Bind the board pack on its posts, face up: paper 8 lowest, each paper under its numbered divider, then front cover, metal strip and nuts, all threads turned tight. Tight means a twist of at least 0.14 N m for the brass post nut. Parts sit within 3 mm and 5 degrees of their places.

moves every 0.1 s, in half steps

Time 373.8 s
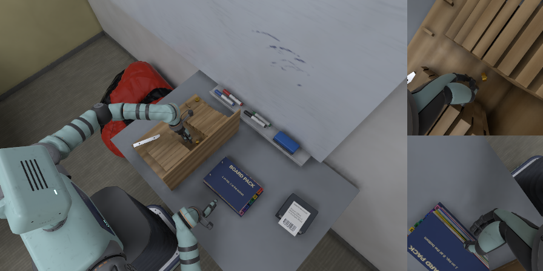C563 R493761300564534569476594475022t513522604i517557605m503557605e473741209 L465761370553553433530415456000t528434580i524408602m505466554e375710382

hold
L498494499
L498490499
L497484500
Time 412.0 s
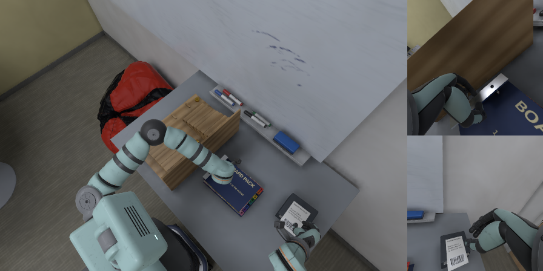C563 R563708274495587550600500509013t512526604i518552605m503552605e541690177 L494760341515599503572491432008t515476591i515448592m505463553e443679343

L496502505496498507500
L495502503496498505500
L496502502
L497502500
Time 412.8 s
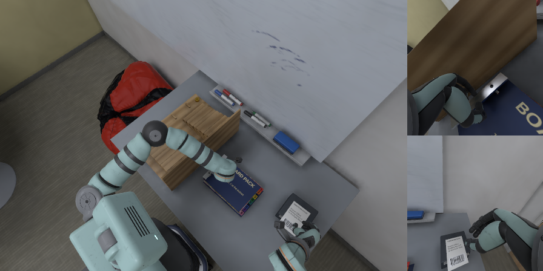C563 R563708274495587550600500509013t512526604i518552605m503552605e541690177 L493762341511599501574492433008t515476591i515448592m505463553e444681343

L497500497500496500500
L498502499
L497502500500504500500
L496502502500510500500
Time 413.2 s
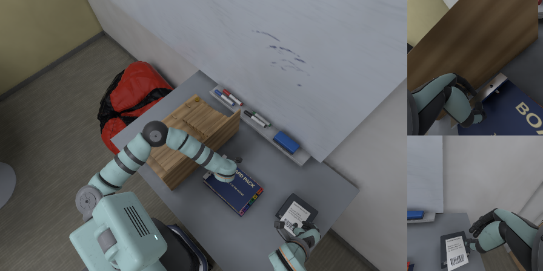C563 R562708274495587550600500509013t512526604i518552605m503552605e541690177 L493762341511599501574492433008t515476590i515448592m505463553e444681343

L497502500500498500500
L498504499500488500500
L497504500500500500500
L495504503500516500500
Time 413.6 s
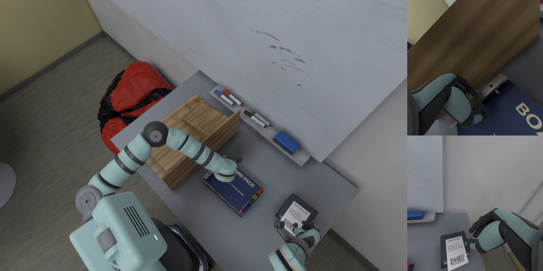C563 R563708274495587550600500509013t512526604i518552605m503552605e541690178 L493763341511599501574492434007t515475590i515448592m505463553e444682343

L496502502503508497500
L498500499504496495500
L500500497503494497500
hold
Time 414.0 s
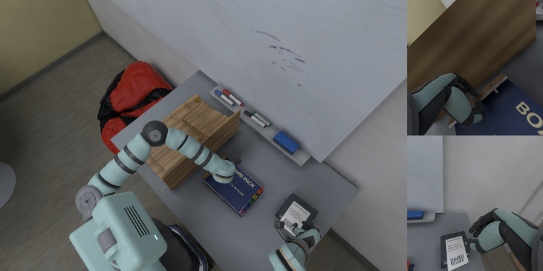C563 R562708274495587550600500509013t512526604i518552605m503552605e541690177 L493763341513599503573492432007t515474589i515447592m505463553e444681343

hold
hold
L498494499
L498486499
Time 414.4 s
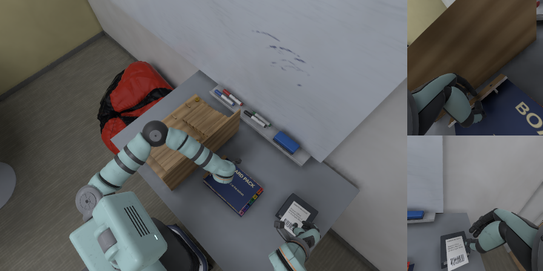C563 R562708274495587550600500509013t512526604i518552605m503552605e541690177 L493763341513599503573492433007t515474589i515447592m505463553e444681343

L498478499
L496474499
L496478499
L497482500
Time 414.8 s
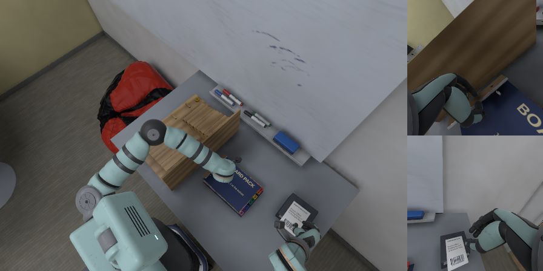C563 R563708274495587550600500509013t512526604i518552605m503552605e541690177 L493759341513599503573492433007t515475590i515448592m505463553e443678343

hold
hold
hold
L502496494500500503500
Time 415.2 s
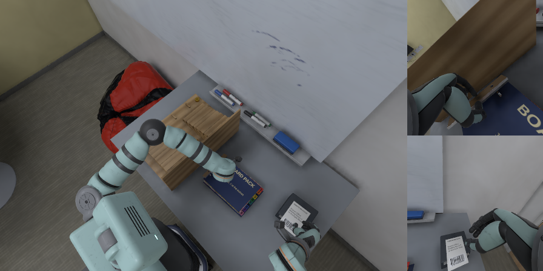C563 R563708274495587550600500509013t512526604i518552605m503552605e541690177 L493758341513599503573492433007t515475590i515448592m505463553e443678343

L511498488500500506500
L520498480501500508500
L527498476501500511500
L531500474499502513500
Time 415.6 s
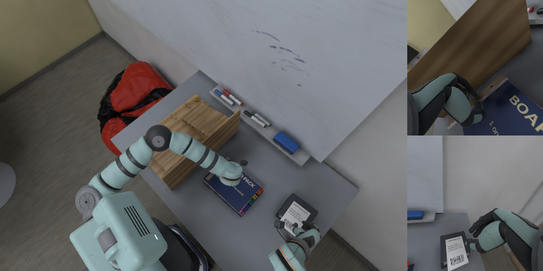C563 R563708274495587550600500509013t512526604i518552605m503552605e541690177 L497758338508600503574496433007t515475590i515448592m505463553e449679336

L528502474499502513500t500496499i501507496
L520504480499500510500
L513508485500500506500
L505516491
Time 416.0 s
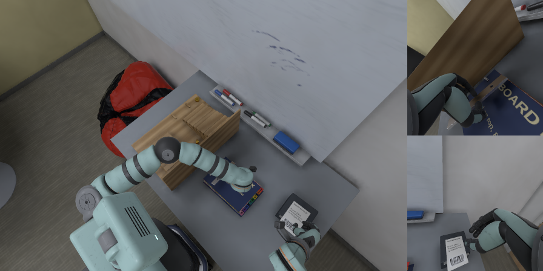C563 R563708274495587550600500509013t512526604i518552605m503552605e541690178 L503760333498600503573503432007t515475590i515448592m505463553e456683328

L500520497
L497518500
L496514502
L497508500
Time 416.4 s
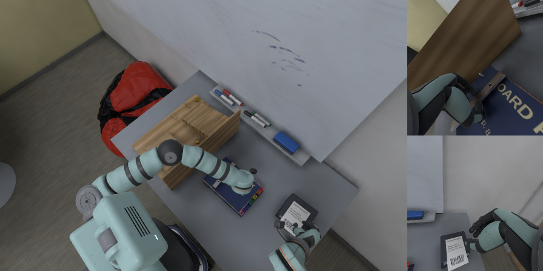C563 R563708274495587550600500509013t512526604i518552605m503552605e541690178 L503764332498600503573503432007t515475590i515448592m505463553e457687328

L496504499499500502500t500497499i501505497
Lt500499500i500502499
L497500500t500501500i500499500
Lt500501500i500498500
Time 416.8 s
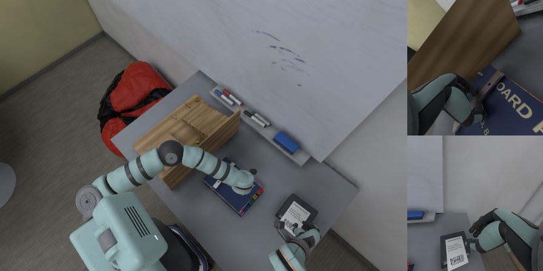C563 R563708274495587550600500509013t512526604i518552605m503552605e541690177 L503765332497600502573504432008t515475590i515448592m505463553e458687327

Lt500502500i500498500
Lt499503500i499497500
Lt499506500i499493500m500500501
Lt499504500i499494500m500501505
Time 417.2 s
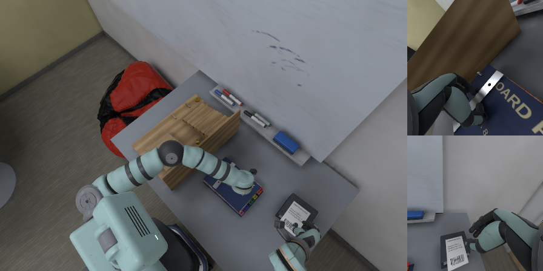C563 R563708274495587550600500509013t512526604i518552605m503552605e541690178 L503766333497600502573504432013t515479590i514444591m505463553e458688327

Lt499502500m500501506
Li500499500m500501506
Lm500500505
L497500500
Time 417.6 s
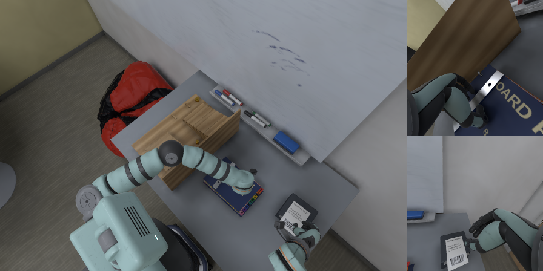C563 R563708274495587550600500509013t512526604i518552605m503552605e541690178 L503765333497600502573504432017t514481590i514440592m505464560e458688327

L496502499
hold
hold
hold
